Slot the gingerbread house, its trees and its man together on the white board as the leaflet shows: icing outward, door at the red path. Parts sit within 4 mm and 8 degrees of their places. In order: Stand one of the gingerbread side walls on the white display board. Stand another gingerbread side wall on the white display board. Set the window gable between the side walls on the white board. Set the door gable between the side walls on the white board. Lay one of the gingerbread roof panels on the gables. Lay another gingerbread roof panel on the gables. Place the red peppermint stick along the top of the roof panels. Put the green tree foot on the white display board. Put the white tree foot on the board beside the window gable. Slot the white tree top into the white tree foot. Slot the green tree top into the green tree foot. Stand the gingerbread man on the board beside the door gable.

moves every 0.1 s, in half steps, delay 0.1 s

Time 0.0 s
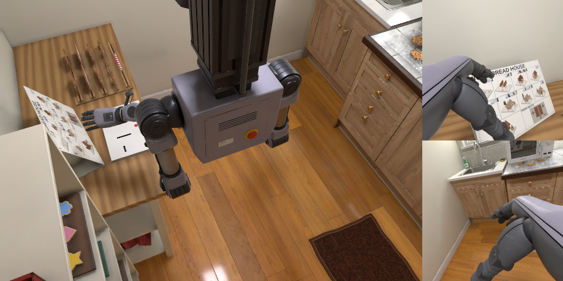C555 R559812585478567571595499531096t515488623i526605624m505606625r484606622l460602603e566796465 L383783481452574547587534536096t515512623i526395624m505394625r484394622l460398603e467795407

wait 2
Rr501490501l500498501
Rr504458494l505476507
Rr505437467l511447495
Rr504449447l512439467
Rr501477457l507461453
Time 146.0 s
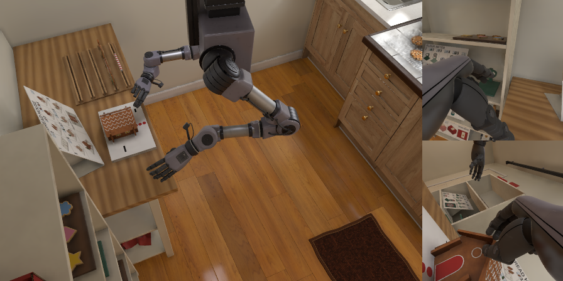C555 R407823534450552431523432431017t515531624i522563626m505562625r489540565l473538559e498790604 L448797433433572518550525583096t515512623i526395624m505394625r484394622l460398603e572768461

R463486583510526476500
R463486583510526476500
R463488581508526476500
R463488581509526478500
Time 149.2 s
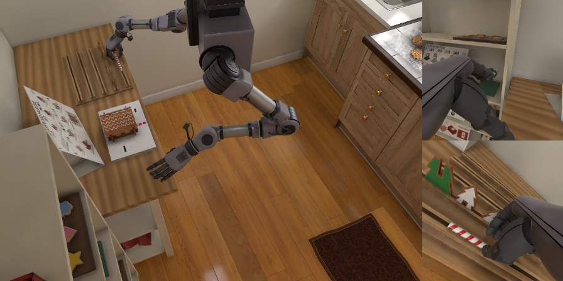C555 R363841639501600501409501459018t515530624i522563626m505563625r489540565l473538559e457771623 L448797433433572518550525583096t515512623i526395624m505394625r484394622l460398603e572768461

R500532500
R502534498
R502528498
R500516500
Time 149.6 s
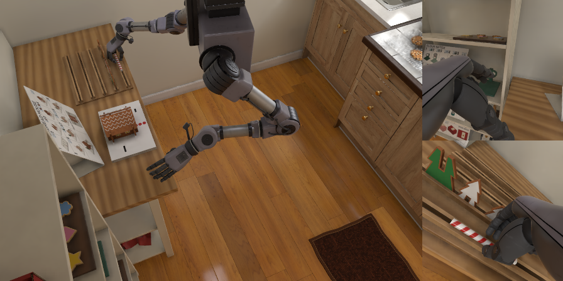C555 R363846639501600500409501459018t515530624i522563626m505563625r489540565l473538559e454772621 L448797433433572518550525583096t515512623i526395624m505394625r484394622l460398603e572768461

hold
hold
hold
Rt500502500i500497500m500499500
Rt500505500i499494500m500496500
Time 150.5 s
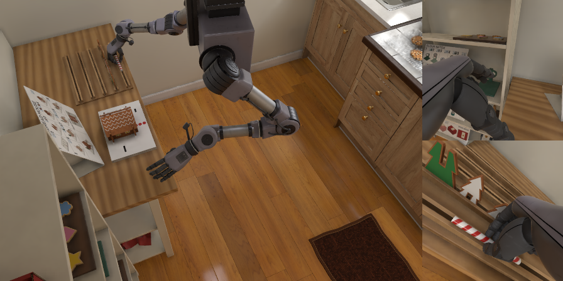C555 R363848638501600501409501459010t515534625i521558626m505561626r489540565l473538559e453772619 L448797433433572518550525583096t515512623i526395624m505394625r484394622l460398603e572768461

Rt501506497i500496498m500496498r500500499l500500499
Rt501510496i499493497m500494498r500500497l500500497
Rt501511496
Rr500500497
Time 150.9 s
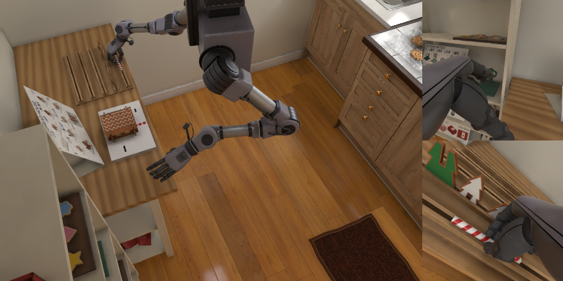C555 R363848638501600501409501459008t515536624i521558626m505561625r489541564l473538558e453772619 L448797433433572518550525583096t515512623i526395624m505394625r484394622l460398603e572768461

Rt501509497i499492497m500494497r500500497l500500498
Rl500500498
R504500501t501508498r500500497l500500498
R504486501l500500498
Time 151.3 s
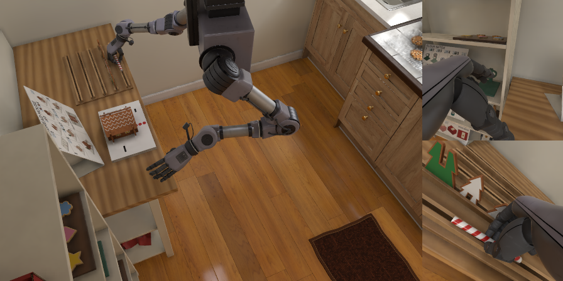C555 R363848638501600500409501459008t515537623i521558626m505561625r489541560l473538555e453772620 L448797433433572518550525583096t515512623i526395624m505394625r484394622l460398603e572768461

R502466502r500501497l500501498
R498444500
R499428496t502511496m500498499r500501498l500501498
R506426477500492500500
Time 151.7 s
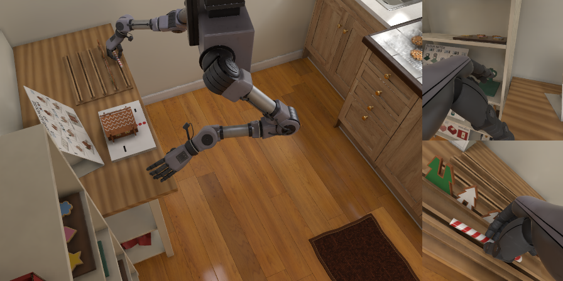C555 R363839638501600501409501459007t515535624i521557625m505558624r488541557l473539553e457771623 L448797433433572518550525583096t515512623i526395624m505394625r484394622l460398603e572768461

R510434452500482500500
R515456429498474500500t502510497r500501499l500501499
R518474412498468500500
R521480403498464500500
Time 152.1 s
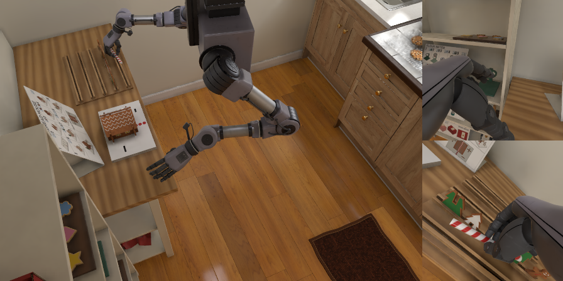C555 R366827627500600502416501446007t515536624i521557625m505559624r488542556l472539551e464770629 L448797433433572518550525583096t515512623i526395624m505394625r484394622l460398603e572768461

R521480403498464500500
R522480401498464498500
R522482399498464498500
R518482402498464500500
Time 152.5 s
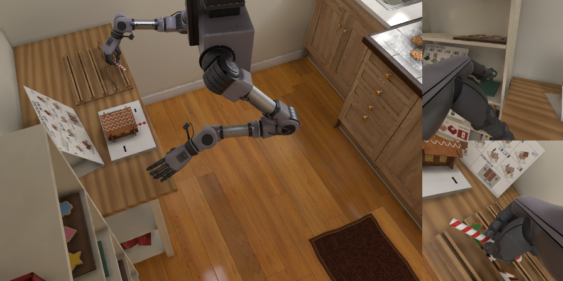C555 R371822602500600501436501423007t515536624i521557625m505559624r488543556l472540551e466776622 L448797433433572518550525583096t515512623i526395624m505394625r484394622l460398603e572768461

R519480404498464500500
R519480404500466498500
R519480404500466498500
R521480403498464500500
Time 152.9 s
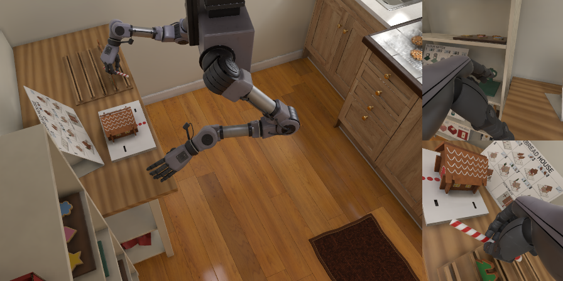C555 R375818584500600501455501411007t515536624i521557625m505559624r488543556l472540551e463781613 L448797433433572518550526583096t515512623i526395624m505394625r484394622l460398603e572768461

R520480401498464500500
R518484412500468498500
R515482418500470498500
R512486437500478500500
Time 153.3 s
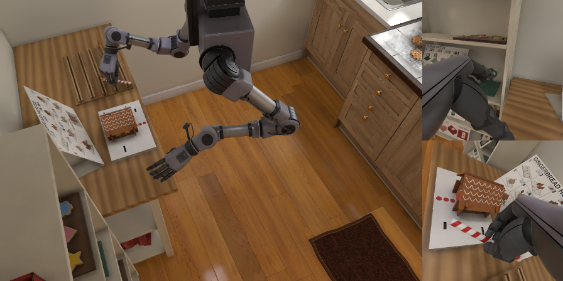C555 R380814564500600501480501402007t515536624i521557625m505559624r488543556l472540551e459787595 L448797433433572518550526583096t515512623i526395624m505394625r484394622l460398603e572768462

R510492460500486500500
R505496481
R499498494498498498500
hold
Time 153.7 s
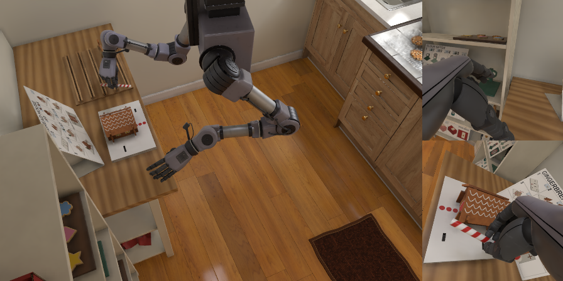C555 R381812556499600500489500401007t515536624i521557625m505559624r488543556l472540551e457788585 L448797433433572518550525583096t515512623i526395624m505394625r484394622l460398603e572768461

hold
B500499501
B498497508
B495494521
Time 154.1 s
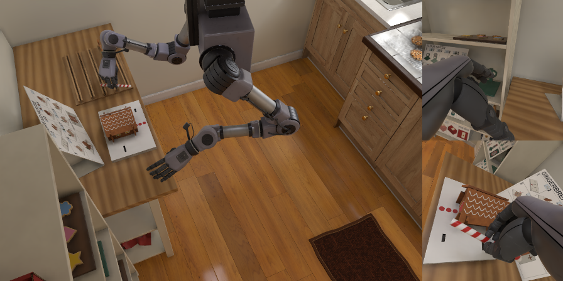C555 R381812555500600500490500401007t515536624i521557625m505559624r488543556l472540551e456788585 L449797433433572517549525583096t515512623i526395624m505394625r484394622l460398603e573768462

B491489536
B488485549
B486482560
B484479567
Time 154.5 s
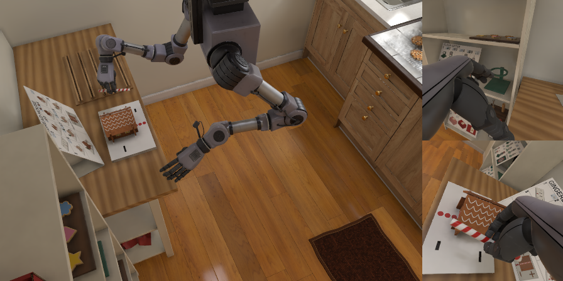C555 R381812546500600500501500400007t515536624i521557625m505559624r488543556l472540551e453788584 L463797432432572510539525588096t515512623i526395624m505394625r484394622l460398603e580768473

B483478571
Rt503511497m500498500 B484478570
B485479568
R500500500500500502500 B486482559
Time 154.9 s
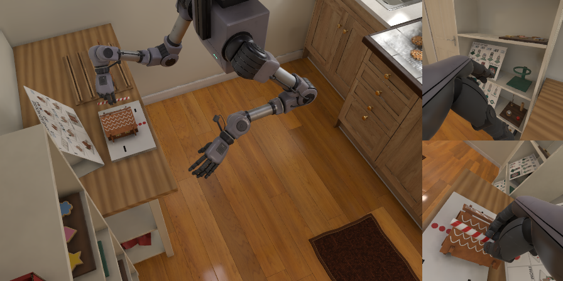C555 R383812529500600500523500403007t515536624i521557625m505559625r488543556l472540551e445788582 L488797435431572495519525595096t515512623i526395624m505394625r484394622l460398603e594768500

B488485550
B491488539
R498498500 B495493525
B498497510
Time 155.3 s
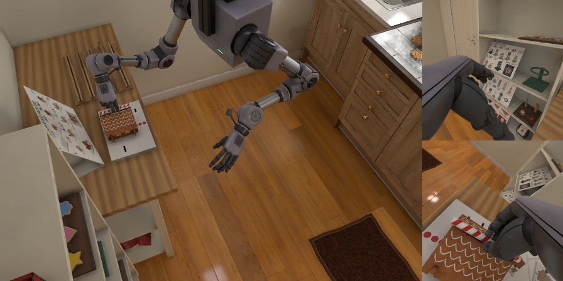C555 R387812518499600500537501407007t516536624i521557625m505559625r488543556l472540551e440788578 L503797440432572485505525597096t515512623i526395624m505394625r484394622l460398603e600768521

hold
hold
hold
hold
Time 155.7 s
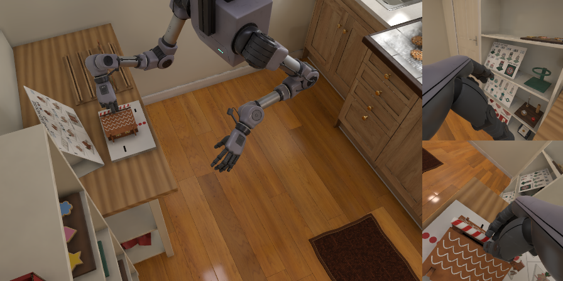C555 R387812517499600500537500407007t516536624i521557625m505559625r488543556l472540551e440788578 L504797440433572484505525597096t515512623i526395624m505394625r484394622l460398603e600768524

hold
R498504498504502501500
R498508498508504501500
R497508496510502500500
R498508498510502500500
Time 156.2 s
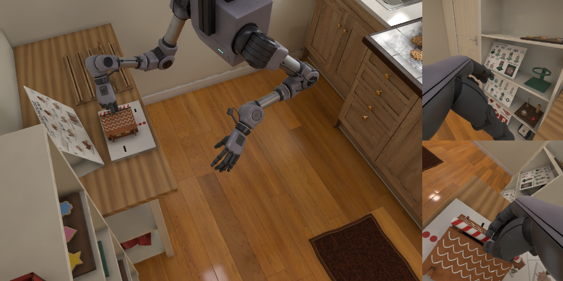C555 R386813517499600503536503407007t516536624i521557625m505559625r488543556l472540551e440788576 L504797440433572484505525597096t515512623i526395624m505394625r484394622l460398603e600768524

hold
hold
hold
hold
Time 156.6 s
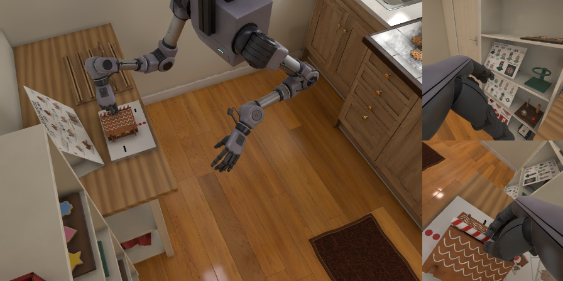C555 R386814517499600508535507407007t516536624i521557625m505559625r488543556l472540551e441788573 L504797440433572484505525597096t515512623i526395624m505394625r484394622l460398603e600768524

R500502498503500504500
R500504498
R500504498503502504500
R500506500
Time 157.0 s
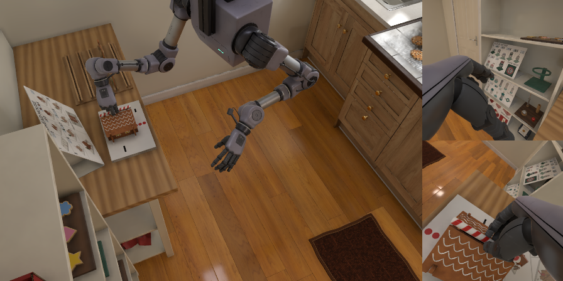C555 R386815517497600509535509407007t516536624i521557625m505559625r488543556l472540551e441788572 L504797440433572484505525597096t515512623i526395624m505394625r484394622l460398603e600768524

R502508500500500502500
R500510500
R500506500
hold
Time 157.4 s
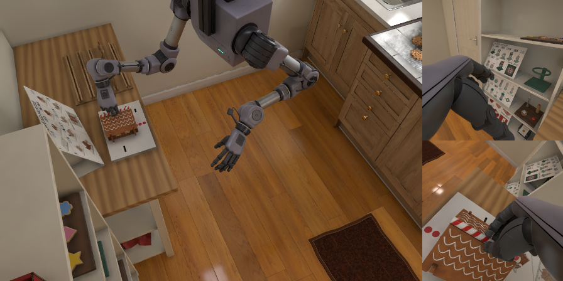C555 R386816517496599509534510407007t516536624i521557625m505559625r488543556l472540551e443789572 L504797440433572484505525597096t515512623i526395624m505394625r484394622l460398603e600768524

hold
Rt501505498i500496499m500499499
Rt499500500i500499500m500499500
Rt500499500i500501500m500501500
hold
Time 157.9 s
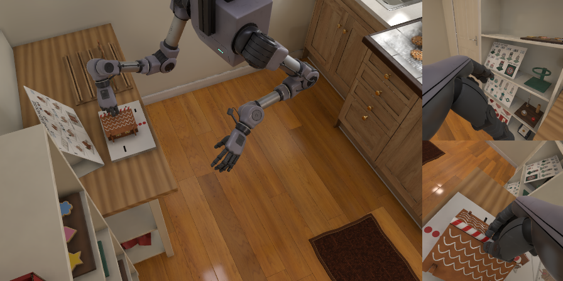C555 R386816517496599509534510407008t515536624i521558626m505559625r488543556l472540551e443789572 L504797440433572484505525597096t515512623i526395624m505394625r484394622l460398603e600768524

Rt501499500i500501500m500502500
Ri500501500m500502500
Rt500495500i500505500m500505500r500500501
Ri501506500r500498505l500499504
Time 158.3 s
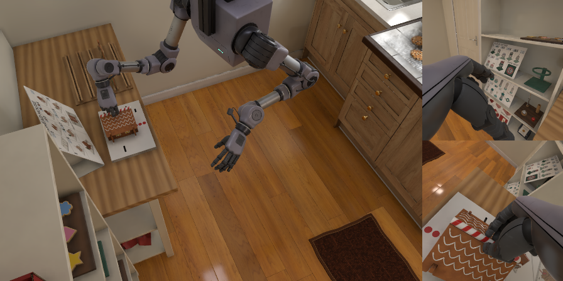C555 R386816517496599509534510407011t516534624i521559626m505561625r488543556l472540551e443789572 L504797440433572484505525597096t515512623i526395624m505394625r484394622l460398603e600768524

Rr500497506l501498505
Rr500498507l501498506
Rt500499500r500499505l500499504
Rr500500504l500500503
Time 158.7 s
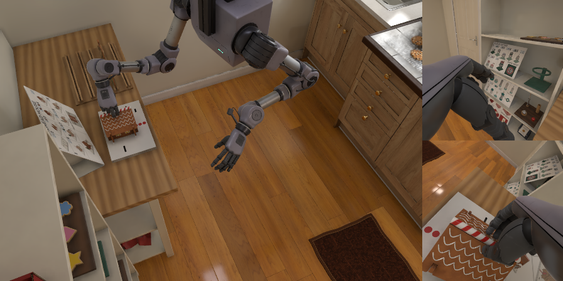C555 R386816517496599509534510407020t515530624i522565626m505565625r489540562l473538556e443789572 L504797440433572484505525597096t515512623i526395624m505394625r484394622l460398603e600768524

Rl500500502
hold
R500492500
R498474502500502500500
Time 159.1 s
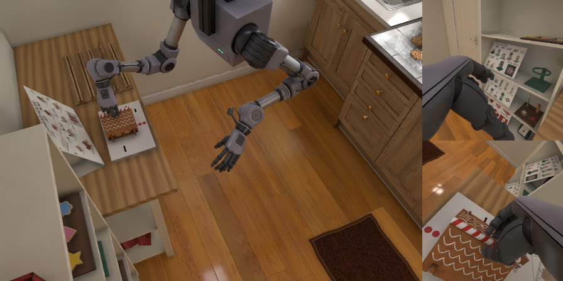C555 R386816517496599509534510407021t515529624i522565626m505565625r489540566l473538559e443789572 L504797440433572484505525597096t515512623i526395624m505394625r484394622l460398603e600768524

R496470515501508504500
R491480534502518510500
R488492551504526512500
R487496559504530513500
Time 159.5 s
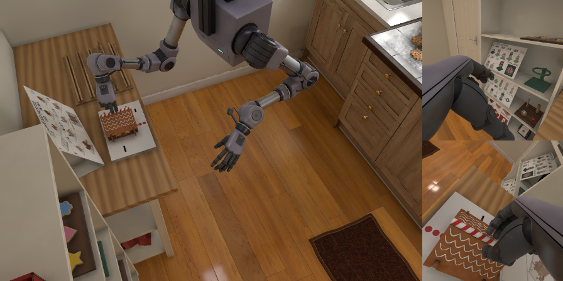C555 R385811520493599510527512404021t515529624i522565626m505565625r489540566l473537559e443789575 L504797440433572484505525597096t515512623i526395624m505394625r484394622l460398603e600768524

R485496559504532513500
R485498559504532513500
R484498561505532515500
R485498559505530515500
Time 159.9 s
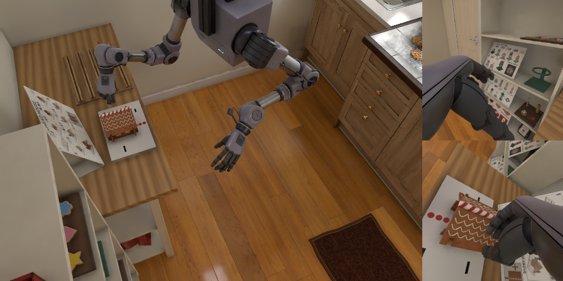C555 R381810533486598516502516401021t515529624i522565626m505565625r489540566l473537559e446791590 L504797440433572484505525597096t515512623i526395624m505394625r484394622l460398603e600768524

R485496559505530515500t500499500m500501500
R483496559505532515500
R483498559505532515500
R485498559505532515500
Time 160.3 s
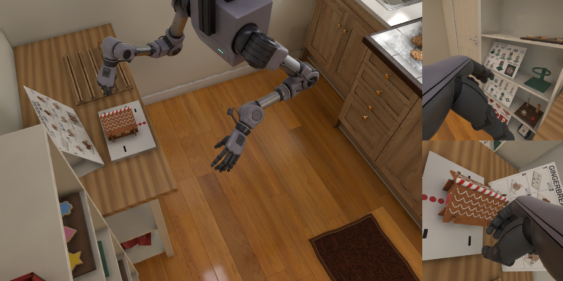C555 R378810547480595523477518405022t515528624i522565626m505565625r489540566l473537559e449789604 L504797440433572484505525597096t515512623i526395624m505394625r484394622l460398603e600768524

R485498559505532517500
R483498559505532515500
R483498559505532515500
R483498559505530515500
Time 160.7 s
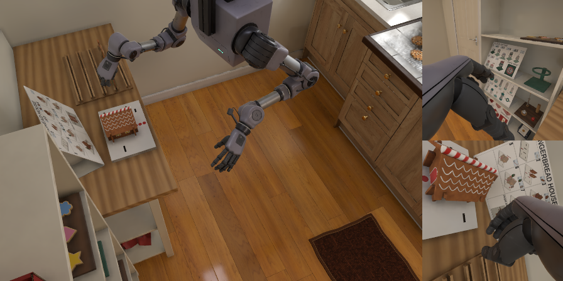C555 R374809560476592532452517414022t515528624i522565626m505566625r489540566l473537559e453786617 L504797440433572484505525597096t515512623i526395624m505394625r484394622l460398603e600768524

R485498557505530515500i500501499
R483498559505532515500
R483498559505532515500i500501500
R483498559505532515500
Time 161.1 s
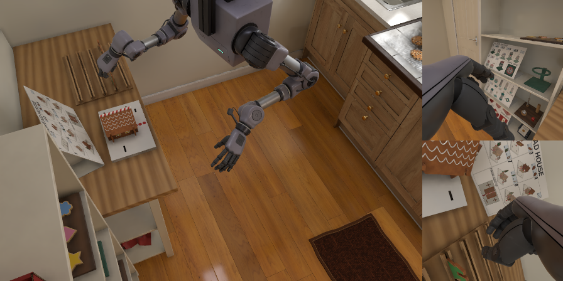C555 R371808574474588541431513429023t515528624i522566625m505566625r489540566l473537559e455781627 L504797440433572484505525597096t515512623i526395624m505394625r484394622l460398603e600768524

R483500557505530515500t500499500
R483502559505532515500
R486518551504528513500
R488546540504522512500
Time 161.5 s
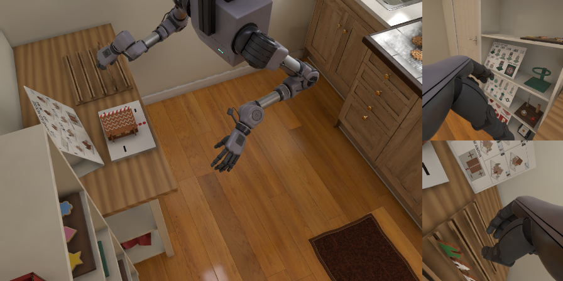C555 R367808589476583551413504451024t515527624i522566625m505566625r489540566l473537559e456777634 L504797440433572484505525597096t515512623i526395624m505394625r484394622l460398603e600768524

R494568525502514510500
R500574510
R500566502
R500552500
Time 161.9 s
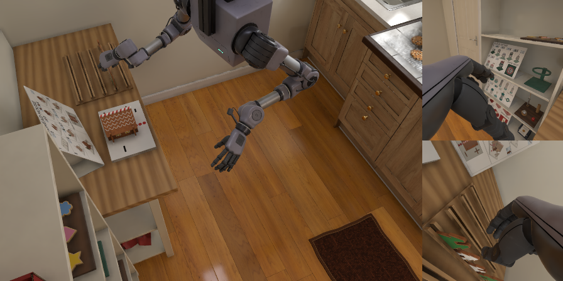C555 R365821594476581553409500459024t515527624i522566625m505566625r489540566l473537559e462781630 L504797440433572484505525597096t515512623i526395624m505394625r484394622l460398603e600768524

R500532500
hold
R500502500
hold
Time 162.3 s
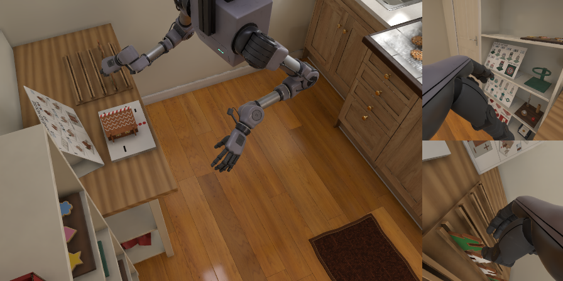C555 R365828594476581553409500458024t515527624i522566625m505566625r489540566l473537559e464784626 L504797440433572484505525597096t515512623i526395624m505394625r484394622l460398603e600768524

hold
R500514500
R500528500t500501500i500498500m500499500
R500538500i500499500m500499500
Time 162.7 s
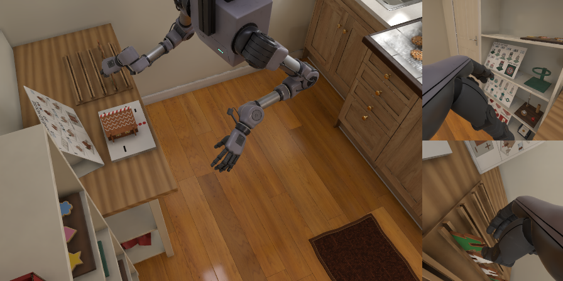C555 R365830594476581554409500458024t515527624i522566625m505566625r489540566l473537559e465784626 L504797440433572484505525597096t515512623i526395624m505394625r484394622l460398603e600768524

R500542500t500506499i500497499m500498499r500500499l500500499
R500538500t500502500i500497500m500498500r500500501l500500501
R500530500t500499500i500499500m500501500
R500516500502500502500t500503500i500499500m500499500r500501500l500501500
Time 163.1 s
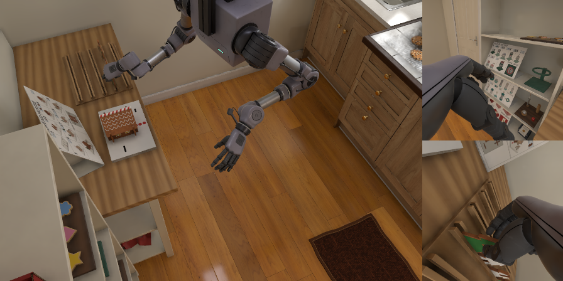C555 R365839594476581554409500458018t515531624i522563625m505564625r489540566l473537559e466786622 L504797440433572484505525597096t515512623i526395624m505394625r484394622l460398603e600768524

Rt500500501i500499500m500500501r500501500l500500499
R502500500500500500500t500499500i500500501m500501500r500500499l500500499
Rt500504499i500497500m500498500
Rt500502500i500499500m500498500r500499500l500500501
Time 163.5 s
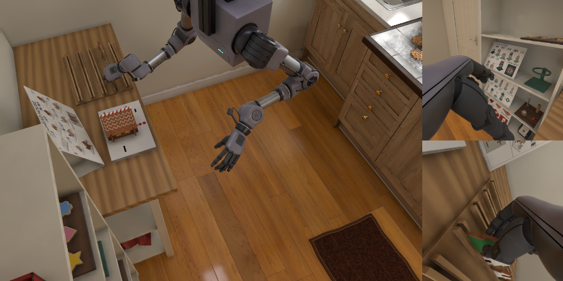C555 R365840594475580554409500458019t515530624i522563626m505564625r489541566l473538559e467787620 L504797440433572484505525597096t515512623i526395624m505394625r484394622l460398603e600768524

Rt500504500i500496499m500496500
R498500500t500502501i500495500m500496500
Rt500504500m500495500
Rt500504500i500496500m500495500
